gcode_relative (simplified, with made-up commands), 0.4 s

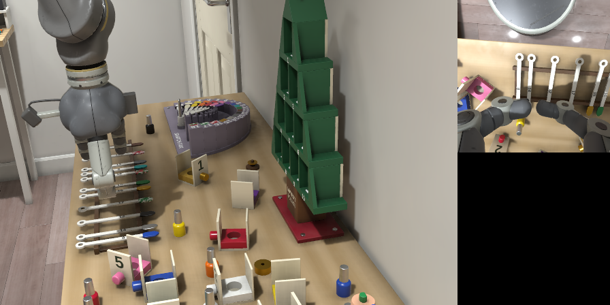R 398 -197 93, 1 0 -100, 51 86 0, 6, tips 0 -15 158, 30 124 157, 0 13 160, -30 124 157. Camera -6 -944 513, 61 68 -41, 72 -69 -6

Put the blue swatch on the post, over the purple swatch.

G91 G1 X-25.5 Y-16.4 Z-56.4 A0.1 B0.1 C-1.2 S5.8
